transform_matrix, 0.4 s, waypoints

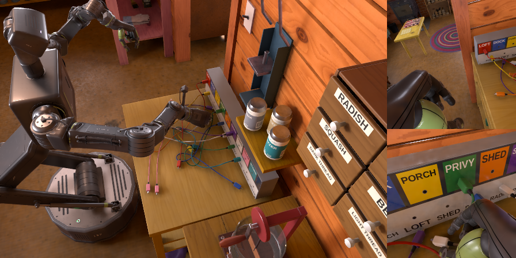R 661 -82 26, 42 52 -74, 79 -62 0, 12, tips 15 28 124, 15 65 125, 7 44 74, -10 40 66, -22 39 60. L 392 217 253, 9 -37 -93, -97 -24 1, 12, tips 15 -27 124, 15 -66 125, 6 -43 74, -10 -40 66, -21 -40 59. Base. Camera 321 -982 1125, 18 59 -78, 96 -28 1
right matrix: 0.458 0.786 0.415 0.661 0.585 -0.618 0.524 -0.082 0.669 0.003 -0.743 0.026; gripper: 0.012; thumb: 0.015 0.028 0.124; index: 0.015 0.065 0.125; middle: 0.007 0.044 0.074; ring: -0.010 0.040 0.066; little: -0.022 0.039 0.060
left matrix: 0.224 -0.971 0.085 0.392 -0.899 -0.240 -0.366 0.217 0.376 0.005 -0.927 0.253; gripper: 0.012; thumb: 0.015 -0.027 0.124; index: 0.015 -0.066 0.125; middle: 0.006 -0.043 0.074; ring: -0.010 -0.040 0.066; little: -0.021 -0.040 0.059
base: 0.000 0.000 0.000

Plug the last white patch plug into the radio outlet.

right matrix: 0.463 0.782 0.417 0.666 0.583 -0.623 0.522 -0.076 0.668 0.001 -0.744 0.019; index: 0.014 0.066 0.126; middle: 0.006 0.044 0.073; ring: -0.010 0.041 0.065; little: -0.021 0.039 0.059
left matrix: 0.224 -0.971 0.086 0.392 -0.899 -0.240 -0.366 0.216 0.376 0.005 -0.927 0.253; index: 0.014 -0.066 0.125; little: -0.022 -0.040 0.059
